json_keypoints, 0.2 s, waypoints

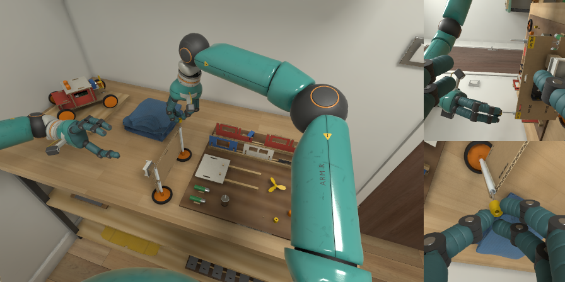R 610 8 182, 16 22 -96, -31 94 17, 1, tips 0 -9 145, 12 13 147, -12 5 146. L 475 183 190, -26 -96 1, 0 -1 -100, 77, tips 0 48 145, 12 -47 147, -12 -46 146. Base. Camera 63 -92 621, 71 0 -71, 3 -100 3
{"right": {"points": [590.2, -19.1, 297.8, 613.0, -2.0, 180.7, 606.5, 17.7, 184.2], "thumb": [0.0, -9.0, 145.2], "index": [11.5, 13.4, 147.0], "middle": [-11.5, 5.0, 146.1]}, "left": {"points": [506.1, 298.8, 188.2, 474.5, 182.5, 141.1, 474.7, 183.6, 238.2], "thumb": [0.0, 47.7, 145.5], "index": [11.5, -46.6, 146.5], "middle": [-11.5, -46.4, 146.3]}, "base": [0.0, 0.0, 0.000]}

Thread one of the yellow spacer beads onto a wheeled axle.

{"right": {"points": [590.0, -19.4, 293.5, 612.6, -1.8, 176.5, 606.4, 17.0, 179.9], "thumb": [0.0, -7.1, 144.6], "index": [11.5, 9.4, 145.8], "middle": [-11.5, 4.0, 145.4]}, "left": {"points": [505.5, 298.5, 189.5, 475.2, 182.5, 140.2, 474.7, 182.4, 238.3], "thumb": [0.0, 47.8, 145.3], "index": [11.5, -47.4, 146.3], "middle": [-11.5, -47.2, 146.1]}, "base": [0.0, -0.6, 0.001]}
